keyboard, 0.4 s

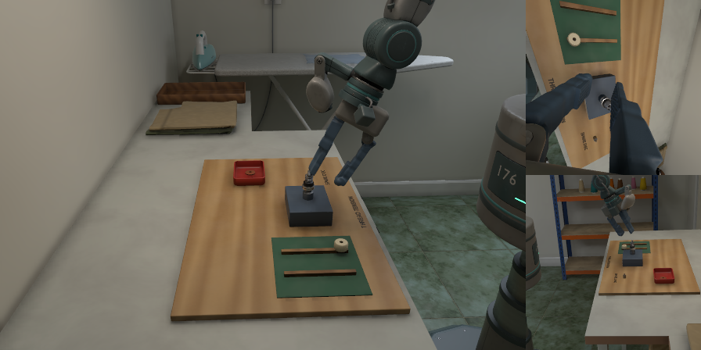R 101 334 693, -44 89 -8, -86 -40 30, 35. Camera 472, 0 45 89, 100 1 0

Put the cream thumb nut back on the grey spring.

> d13 f17 s34 i11 q31 l11
